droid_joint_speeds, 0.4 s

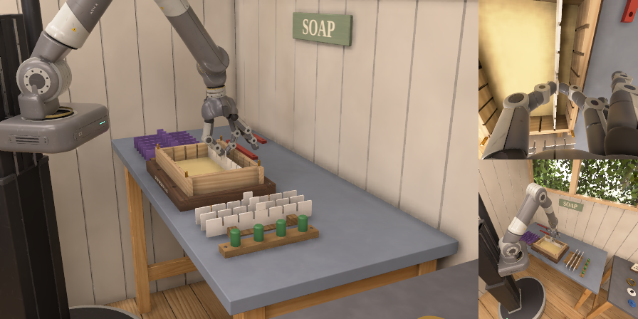R joints -15 31 21 116 -30 34 5, 489 273 102, 9 6 -99, 80 59 11, 0, tips 0 -14 175, 30 105 172, 0 9 178, -30 95 176. Torso joints 799. Base. Camera 886 -1234 575, -21 93 -31, 98 22 -2

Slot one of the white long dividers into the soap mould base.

[0.07, -0.11, 0.02, 0.00, 0.06, 0.12, -0.03, 0.91, 0.000, -0.017, 0.001, 0.000, 0.020, -0.014, 0.000, 0.023, 0.001, 0.000, 0.033, -0.017, 0.000, 0.000, 0.000, 0.000]
